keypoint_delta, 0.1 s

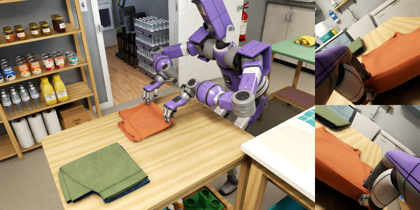R -88 744 1269, -24 95 -18, -81 -30 -50, 5, tips 16 28 124, 21 49 125, 4 49 125, -13 48 122. L 15 745 1094, -29 95 -13, 81 31 49, 5, tips 16 -30 124, 21 -51 125, 4 -50 125, -13 -48 122. Base. Camera 1590, -2 51 86, 100 5 0

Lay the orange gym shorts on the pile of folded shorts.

R494469495495498498504501503t501513497i499492496m500497498r500500500 L494468496496499498503502503t501487496i499509497m500503498r500501500 B500500500
